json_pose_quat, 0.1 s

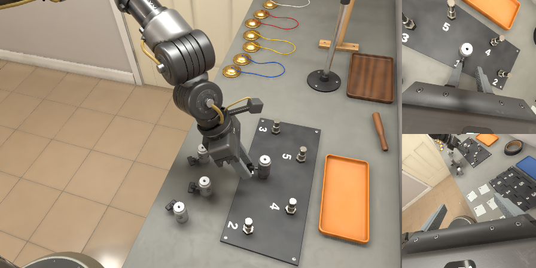R 517 8 259, 1 77 -64, 97 -17 -19, 110. L 564 526 65, 45 7 -89, 40 -91 13, 32. Camera 718 159 658, -37 52 -77, 87 49 -9
{"right": {"position": [0.517, 0.008, 0.259], "rotation": [0.334, -0.718, -0.552, -0.262], "gripper": 0.110}, "left": {"position": [0.564, 0.526, 0.065], "rotation": [0.016, 0.948, 0.214, 0.233], "gripper": 0.032}}

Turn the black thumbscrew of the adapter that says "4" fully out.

{"right": {"position": [0.516, 0.008, 0.259]}, "left": {"position": [0.564, 0.528, 0.057], "rotation": [-0.036, 0.953, 0.203, 0.221]}}
